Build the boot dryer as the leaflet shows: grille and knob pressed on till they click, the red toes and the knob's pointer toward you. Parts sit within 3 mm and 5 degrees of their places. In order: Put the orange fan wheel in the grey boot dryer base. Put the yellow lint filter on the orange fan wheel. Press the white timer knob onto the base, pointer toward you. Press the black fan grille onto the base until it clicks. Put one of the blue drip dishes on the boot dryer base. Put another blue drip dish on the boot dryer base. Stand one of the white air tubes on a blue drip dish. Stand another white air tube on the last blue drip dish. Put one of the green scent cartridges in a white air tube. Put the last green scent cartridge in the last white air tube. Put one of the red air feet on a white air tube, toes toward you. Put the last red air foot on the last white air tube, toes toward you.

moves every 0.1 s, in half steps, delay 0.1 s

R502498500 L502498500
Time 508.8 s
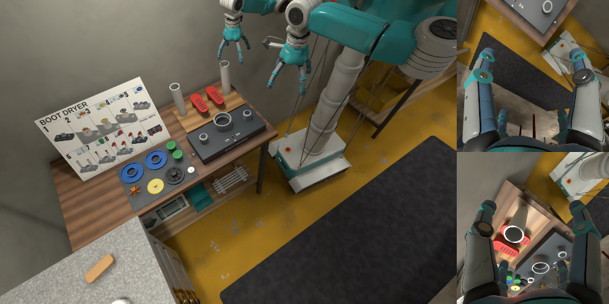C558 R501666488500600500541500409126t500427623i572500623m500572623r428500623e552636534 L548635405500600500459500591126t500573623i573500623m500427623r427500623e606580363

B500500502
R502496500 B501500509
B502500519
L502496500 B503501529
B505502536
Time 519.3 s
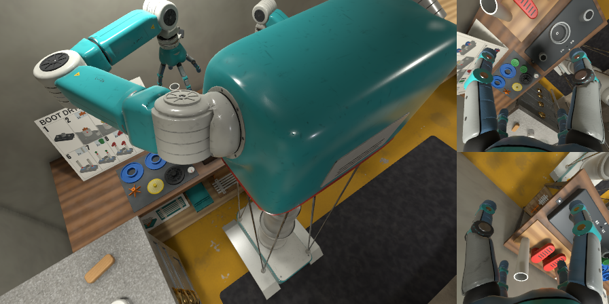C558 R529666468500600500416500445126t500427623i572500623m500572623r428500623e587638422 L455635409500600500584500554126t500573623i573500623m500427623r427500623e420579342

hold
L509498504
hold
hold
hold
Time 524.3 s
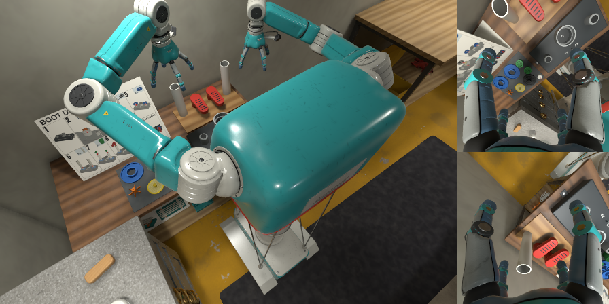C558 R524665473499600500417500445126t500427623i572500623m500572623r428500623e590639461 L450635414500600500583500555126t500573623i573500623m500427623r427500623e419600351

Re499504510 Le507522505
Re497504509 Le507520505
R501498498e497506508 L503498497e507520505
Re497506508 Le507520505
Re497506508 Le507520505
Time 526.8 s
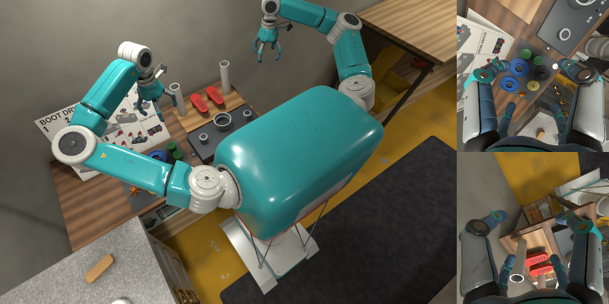C558 R539666483500600500445500417090t500445623i549500623m500549623r451500623e605633465 L433657394500600500595500532091t500554624i550500623m500450623r450500623e410615329

R546498527502472501500t500508500i489500500m500489500r511500500e534480493 L448568437500518500500t500492500i489500500m500511500r511500500
R546498527502472501500t500509500i495500500m500495500r505500500e537490492 L448568437500518500500t500491500i488500500m500512500r512500500
R544498526500472500500t500509500i496500500m500496500r504500500e530498494 L448570437500518500500t500491500i495500500m500505500r505500500
R537496522500472500500t500510500e521498495 L448568437500518500500t500491500i494500500m500506500r506500500e497526425
R525498513500474500500t500509499i483500496m500483496r517500496 L446570436500518500500t500489500
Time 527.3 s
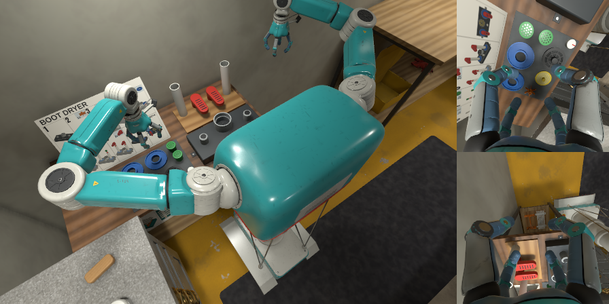C558 R550666490500600500467500406069t500456623i538500623m500539623r461500623e615628463 L420675379500600500599500516067t500544624i536500624m500464624r464500624e406622307

R513498507500484500500t500502500i499500500m500499500r501500500 L446570438502518501500t500490498i482500495m500518495r518500495
Rt500509498i488500497m500488497r512500497 L448566439502518501500t500497500i498500500m500502500r502500500
Rt500500501i507500502m500507502r493500502 L448568437500518500500t500498500i501500500m500499500r499500500
Ri506500501m500506501 L448568437500518500500
L453560443502520501500
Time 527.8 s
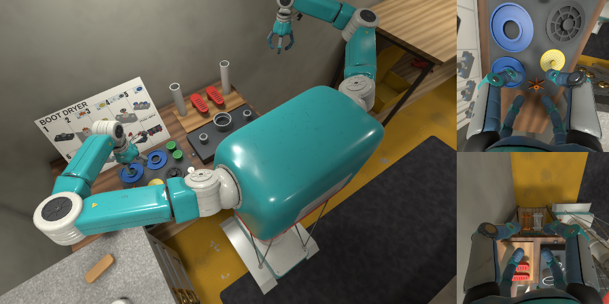C558 R553666492499600500479500402051t500466623i531500622m500531622r469500622e617628463 L404697360500600500600500497050t500534623i530500623m500470623r470500623e408627290

Rt500498500r496500500 L460550452502520501500
L469540463500518500500
L478528473500516500500
L489514483499510502500
hold
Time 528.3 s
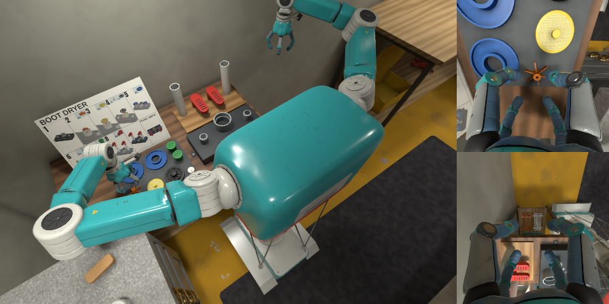C558 R553666492500600500479500402060t500463623i537500623m500537623r463500623e617628463 L394709349501600500598499480051t500533623i532500623m500468623r468500623e409628283

hold
hold
hold
hold
R503494497 L503494499
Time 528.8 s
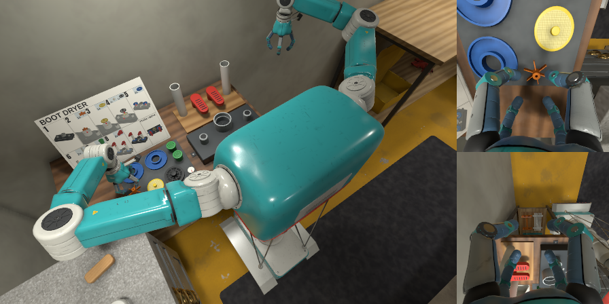C558 R553666492500600500479500402060t500463623i537500623m500537623r463500623e617628463 L394709349500600500598500479051t500533623i532500623m500468623r468500623e410628283

hold
hold
hold
L502508494t500495500i496500500m500504500r504500500
L501522490t500488500i489500500m500511500r511500500
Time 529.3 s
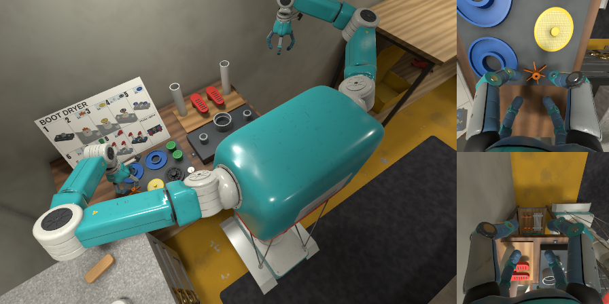C558 R553665492500600500479500402060t500463623i537500623m500537623r463500623e618628463 L394709349500600500598500479051t500533623i532500623m500468623r468500623e410628283

L500532489t500489497i485500496m500515496r515500496
L500536489t500498500i498500500m500502500r502500500
L502534494t500498500i497500500m500503500r503500500
L501530496t500485494i480500491m500520491r520500491
L501522498t500498501i499500501m500501501r501500501
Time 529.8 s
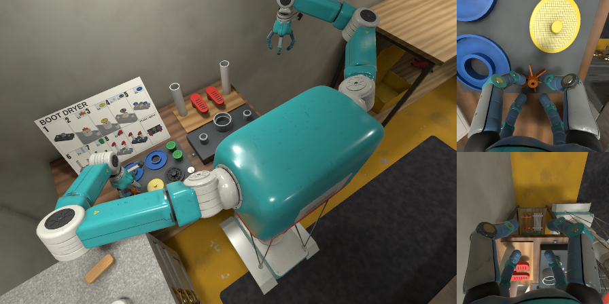C558 R553665492500600500479500402060t500463623i537500623m500537623r463500623e618628463 L395718347500600500598500479032t500523623i523500622m500477622r477500622e409631283

L501514498t500491497i487500495m500513495r513500495
Lt500506504i509500505m500491505r491500505
Lt500504502
Li509500504r491500504
Li504500501m500496501r496500501
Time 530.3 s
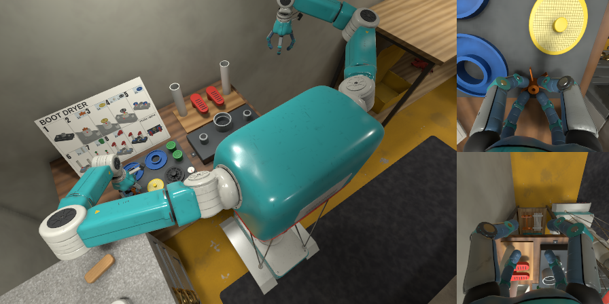C558 R553665492500600500479500402060t500463623i537500623m500537623r463500623e618628463 L395721347500600500598500479021t500518623i517500622m500483622r483500622e408633284

Lt500495500i496500500m500504500r504500500
hold
Lt500494500i495500500m500505500r505500500
Lt500495500i495500500m500505500r505500500
L501498498t500495500i495500500m500505500r505500500
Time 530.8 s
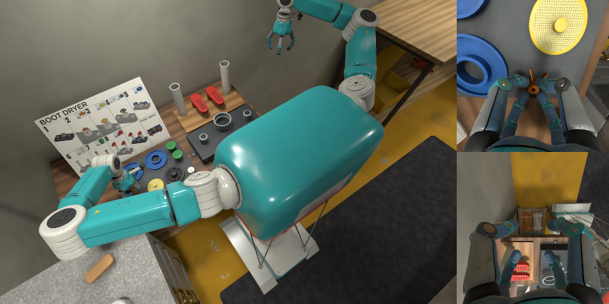C558 R553665492500600500479500402060t500463623i537500623m500537623r463500623e618628463 L395721347500600500598500479017t500515623i516500623m500484623r484500623e409633284

Lt500495500i495500500m500505500r505500500
Lt500498500i494500500r506500500
Lt500498499i498500499m500503499r503500499
Lt500493496i491500495m500510495r509500495
Lt500487493i484500490m500517490r516500490
L503496499t500485491i480500487m500521487r520500487
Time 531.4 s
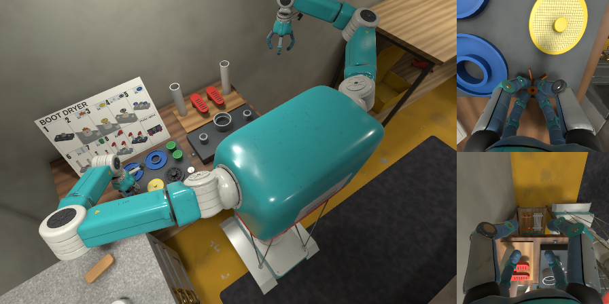C558 R553665492500600500479500402060t500463623i537500623m500537623r463500623e618628463 L395721347500600500598500479011t500512624i513500624m500487624r488500624e409633284

L503484499i481500488
L502468501
L507452505
L517440511
L540440529
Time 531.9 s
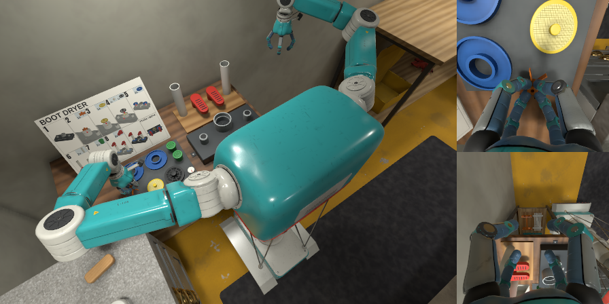C558 R553665492500600500479500402060t500463623i537500623m500537623r463500623e618628463 L396714347500600500598500479009t500510623i511500623m500488623r489500623e409630283

L560446547501500498500e492492527
L571456557
L577464559
L577466559
L576466561
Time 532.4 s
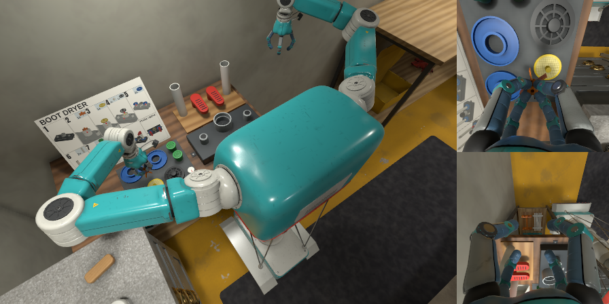C558 R553665492500600500479500402060t500463623i537500623m500537623r463500623e618628463 L411702360500600501598500479009t500510623i511500623m500488623r489500623e407629290

L578470562498500499500
L578472562
L578472562e497510592
L578474562e504508595
L578476562e507508598
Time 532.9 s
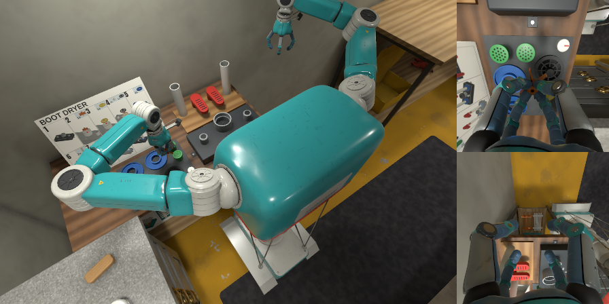C558 R553665492499600500479500402060t500463623i537500623m500537623r463500623e618628463 L434694380501600500598499480009t500510623i511500623m500488623r489500623e404633311

L578478562500500500500e514508596
L577478564e525502602
L580480562
L580480562
L578480562
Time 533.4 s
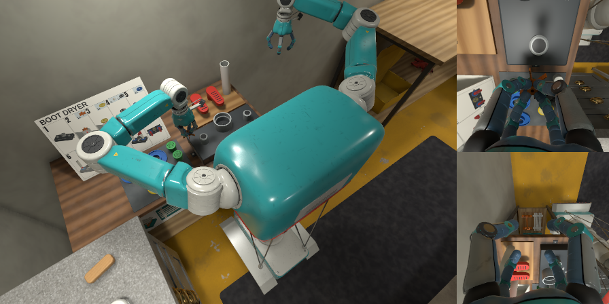C558 R553665492499600500479500402060t500463623i537500623m500537623r463500623e618628463 L456689398501600500598499480009t500510623i511500623m500488623r489500623e409634338

L578480562501502503500
L578482562
L571484557
L559486549
L547488536
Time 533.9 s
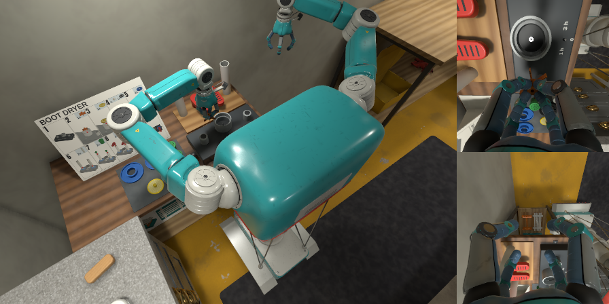C558 R553666492500600500479500402060t500463623i537500623m500537623r463500623e618628463 L476684415500600500598500479009t500510623i511500623m500488623r489500623e424633362

L536492525
L519494513
hold
hold
L501498498
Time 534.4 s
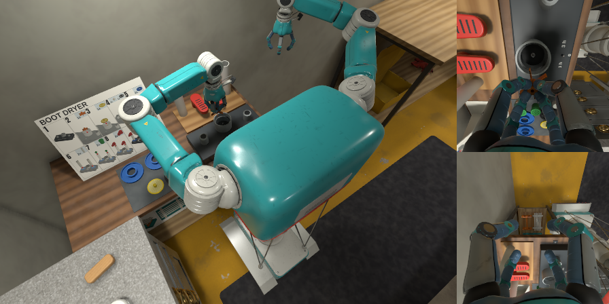C558 R553665492500600500479500402060t500463623i537500623m500537623r463500623e618628463 L482683420500600500598500479009t500510623i511500623m500488623r489500623e431632369

hold
L506504502
L515514505499500502500
L520526509
L521538512499500502500
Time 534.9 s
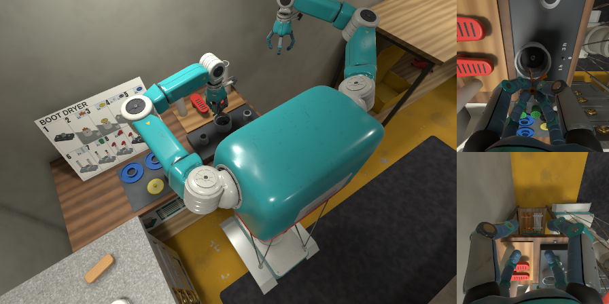C558 R553665492500600500479500402060t500463623i537500623m500537623r463500623e618628463 L484685420500600500598500479009t500510623i511500623m500488623r489500623e432633370

L518548509497498503500
L511552504
L506548502
L503540499
L501528498
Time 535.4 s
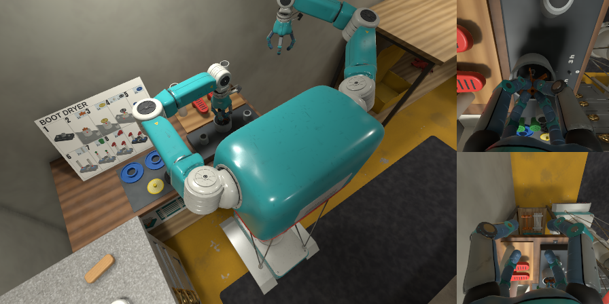C558 R553665492500600500479500402060t500463623i537500623m500537623r463500623e618628463 L487700423498600498598501480009t500510623i511500623m500488623r489500623e436640373

L501518498
L501510498
hold
hold
hold
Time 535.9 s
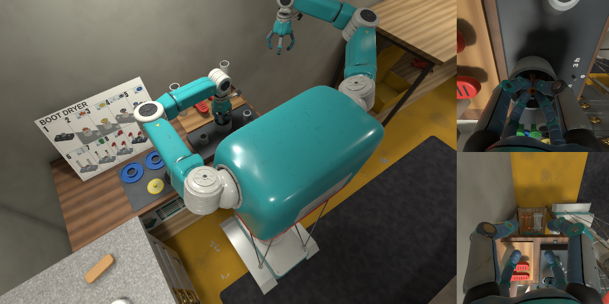C558 R553665492500600500479500402060t500463623i537500623m500537623r463500623e618628463 L487704423498600499598501480009t500510623i511500623m500488623r489500623e437643373

L501498498
L501500498501502503500
L501504498
L503504499
L501504498
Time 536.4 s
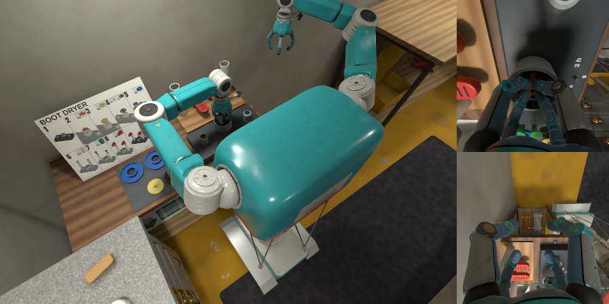C558 R553665492500600500479500402060t500463623i537500623m500537623r463500623e618628463 L487705423497600499598503479009t500510623i511500623m500488623r489500623e437643373

hold
L501498498
hold
hold
Lt500493496i491500495m500511494r510500495
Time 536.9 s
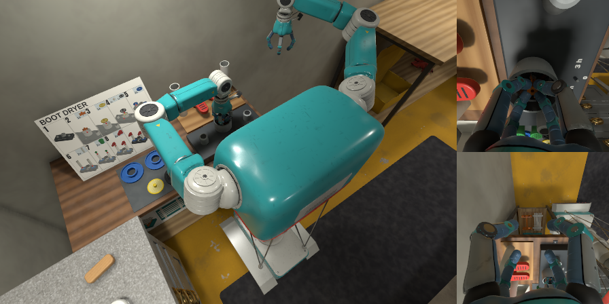C558 R553665492500600500479500402060t500463623i537500623m500537623r463500623e618628463 L487705423497600499598502479009t500510623i511500623m500488623r489500623e437644373

Lt500500499i499500500m500501500r501500500
Lt500501500i501500500m500499500r499500500
Lt500502500i502500500m500497500r497500500
Lt500503500i503500499m500496499r497500499
Lt500507499i507500499m500493499r493500499
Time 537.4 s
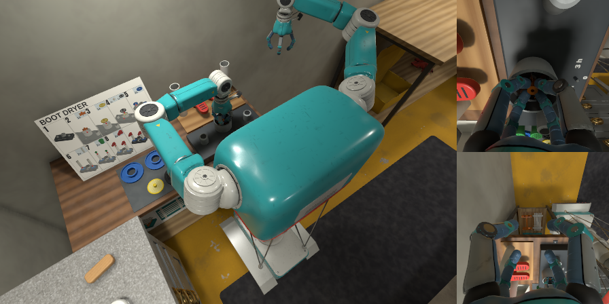C558 R553665492500600500479500402060t500463623i537500623m500537623r463500623e618628463 L487705423497600499598503479014t500513623i513500623m500485624r486500623e437644373

Lt500507500i509500500m500495500r494500500
Lt500505500i510500501r496500500
Li512500502r495500501
Li513500503m500496501r495500502
Li514500504r494500502
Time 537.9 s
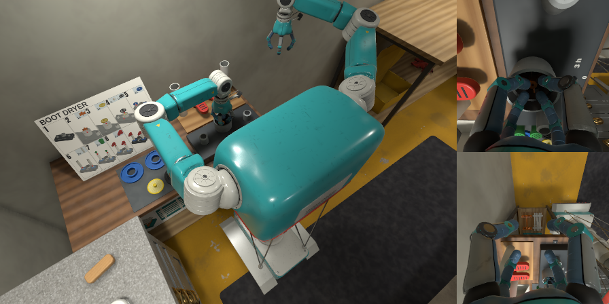C558 R553665492500600500479500402060t500463623i537500623m500537623r463500623e618628463 L487705422497600499598502479024t500520623i514500620m500482623r484500622e437643373

L500498500i515500504m500496501r493500502
R501498498 L500496500i515500505m500496501r492500502
Li516500505
L502498501i515500504m500499500r493500502
L502498501i513500504m500501500
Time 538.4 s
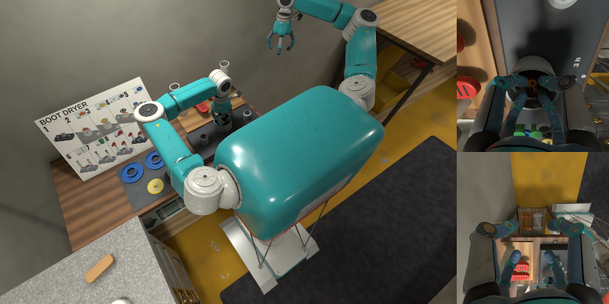C558 R553665492500600500479500402060t500463623i537500623m500537623r463500623e618628463 L487704422497600499598503479028t500520623i520500623m500479623r479500623e437643373

L502494501i512500503
L502486501r497500501
L500472500i510500502m500501500r500500501
L498454495i506500501r503500499
L484448479i496500499r504500499
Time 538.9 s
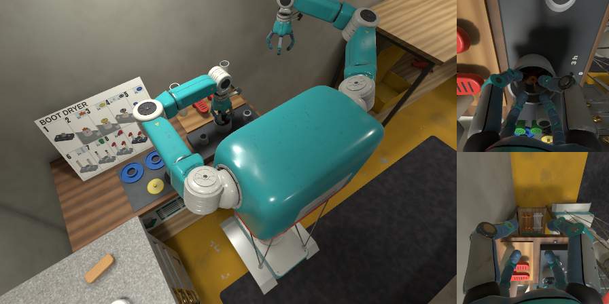C558 R553666492500600500479500402060t500463623i537500623m500537623r463500623e618628463 L487700422497600499598503479027t500520623i530500626m500480623r476500625e436641373

L463452461i490500498
L444464442499500497500i490500498
L433478431
L428488428i496500499
L427494425
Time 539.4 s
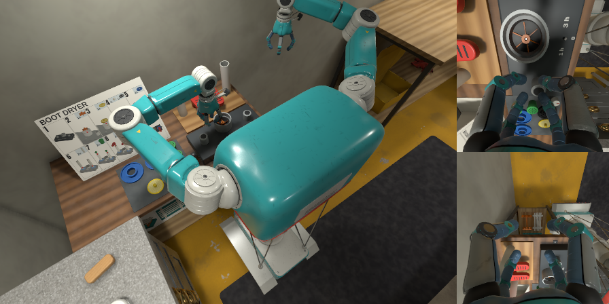C558 R553666492500600500479500402060t500463623i537500623m500537623r463500623e618628463 L473690409498600499598502479027t500520623i521500624m500480623r480500623e424635362

L427498425500500500500
L427504425501500498500
L426510427
L426514427
L428518428
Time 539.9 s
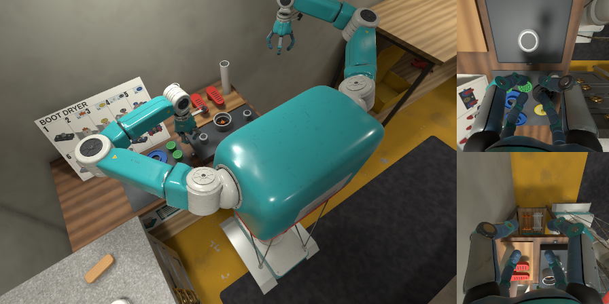C558 R553666492500600500479500402060t500463623i537500623m500537623r463500623e618628463 L453692389499600500598501479027t500520623i520500623m500480623r480500623e409635336

L428522428501500498500
L429524430
L429526430
L429528430500498500500e507480409
L429530430
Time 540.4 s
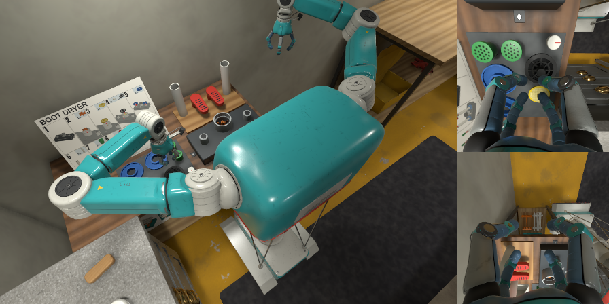C558 R553666492500600500479500402060t500463623i537500623m500537623r463500623e618628463 L434699371499600500598501479027t500520623i520500623m500480623r480500623e404633306

L434528434
L442526443501500498500
L453524453
L464522464
L477516475
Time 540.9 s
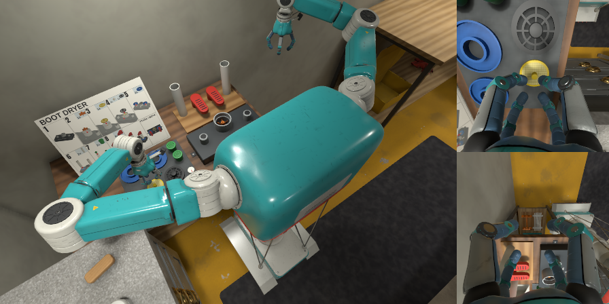C558 R553665492500600500479500402060t500463623i537500623m500537623r463500623e618628463 L416707354500600500598500479027t500520623i520500623m500480623r480500623e408628287

L491506488
hold
hold
L504510501
L506522502
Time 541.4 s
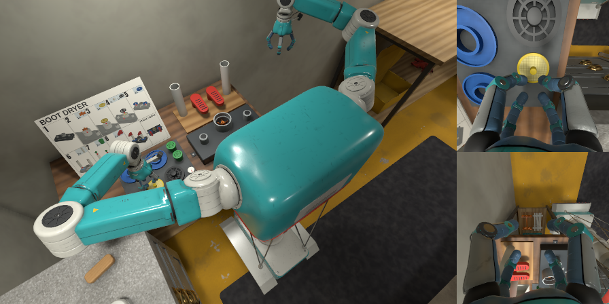C558 R553666492500600500479500402060t500463623i537500623m500537623r463500623e618628463 L414709352500600500598500479027t500520623i520500623m500480623r480500623e409628285

L506534500
L506538500502498501500
L504536499
L502530501
L503520499
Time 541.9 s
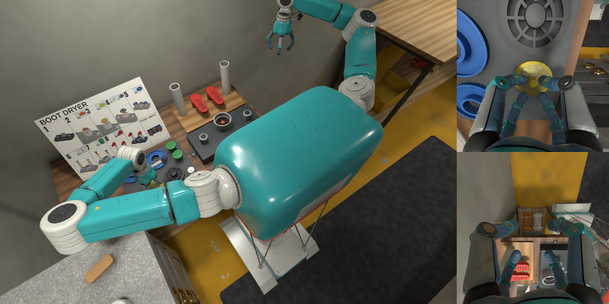C558 R553666492500600500479500402060t500463623i537500623m500537623r463500623e618628463 L416719352500600500598500480026t500520623i520500623m500480623r480500623e408633287

L501512498
L501506498
hold
hold
hold
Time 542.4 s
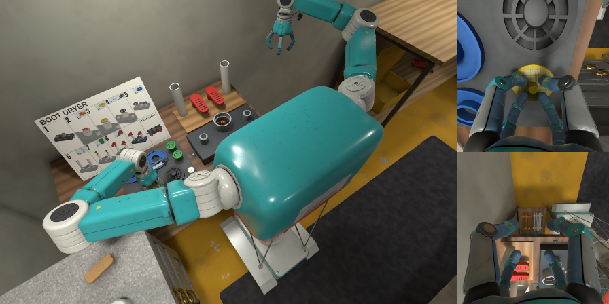C558 R553666492500600500479500402060t500463623i537500623m500537623r463500623e618628463 L416722352500600500598500480026t500520623i520500623m500480623r480500623e407635288

Lt500495500i495500500m500505500r506500500
hold
Lt500495500i495500500m500506500r506500500
Lt500495500i494500500m500506500r506500500
Lt500495500i494500500m500506500r506500500
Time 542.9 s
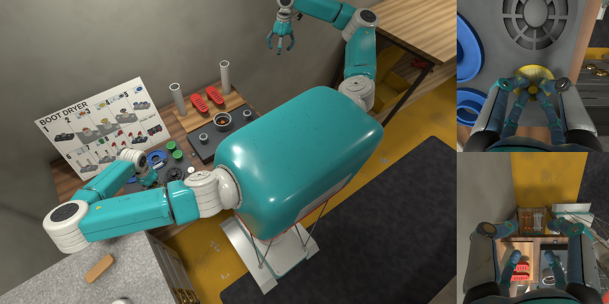C558 R553666492500600500479500402060t500463623i537500623m500537623r463500623e618628463 L416722352500600500598500480018t500515623i516500623m500484623r484500624e407635288

Lt500495500i494500500m500506500r506500500
Lt500498500i494500499r507500499
Lt500495497i492500495m500508495r509500495
Lt500490494i485500491m500515490r516500490
Lt500486491i479500486m500521486r521500485
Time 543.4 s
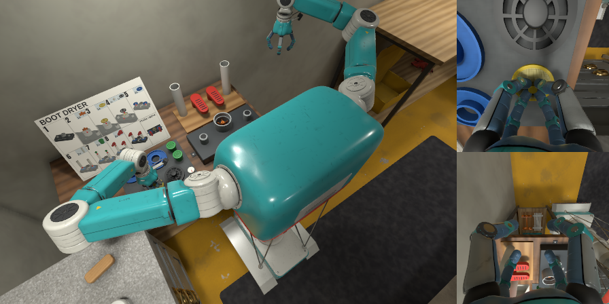C558 R553666492500600500479500402060t500463623i537500623m500537623r463500623e618628463 L416722352500600500598500480010t500512624i512500624m500488624r489500625e407635288

L501490498i480500488r520500487
L501474498m500519488
L505456504t500488493
L511442510
L526436522
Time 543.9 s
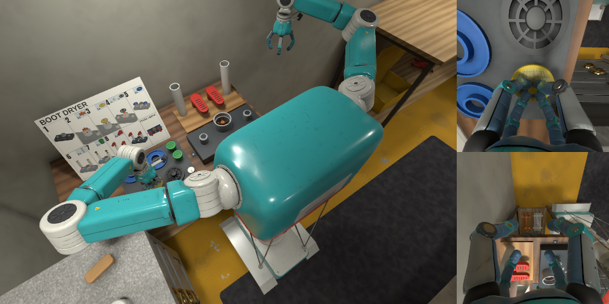C558 R553665492500600500479500402060t500463623i537500623m500537623r463500623e618628463 L416716353500600501598500480008t500511623i511500623m500489623r490500623e408633287

L545434541e492490535
L558436557e487498561
L566444564498500499500
L570450565
L569454567
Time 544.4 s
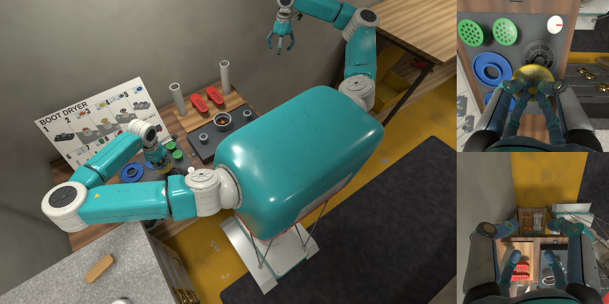C558 R553666492500600500479500402060t500463623i537500623m500537623r463500623e618628463 L430700367500600500598500480008t500511623i511500623m500489623r490500623e405631298

L571458570499502502500
L572464571
L574470571
L574476573e523500608
L576480574
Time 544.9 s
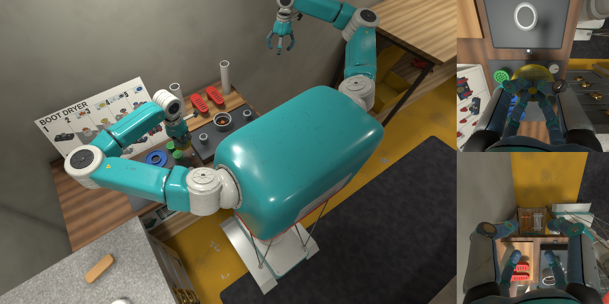C558 R553666492500600500479500402060t500463623i537500623m500537623r463500623e618628463 L450690387500600500598500480008t500511623i511500623m500489623r490500623e406634326

L576482574
L576484574
L576488574
L571490570
L563492563
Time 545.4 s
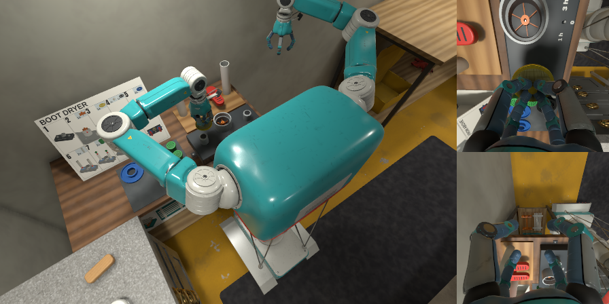C558 R553665492500600500479500402060t500463623i537500623m500537623r463500623e618628463 L469687406500600500598500480008t500511623i511500623m500489623r490500623e418634355

L552494550502500501500
L540496538
L525496524
hold
hold
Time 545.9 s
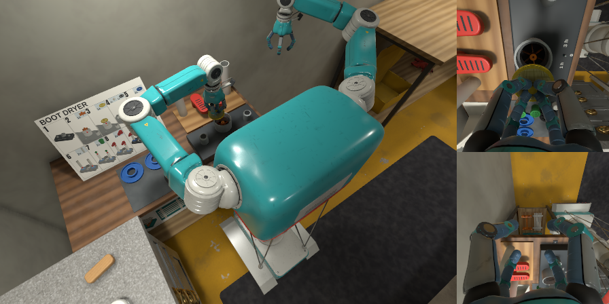C558 R553666492500600500479500402060t500463623i537500623m500537623r463500623e618628463 L482686419500600500598500480008t500511623i511500623m500489623r490500623e430633368

hold
hold
L509506503
L518518509501500498500
L524528511
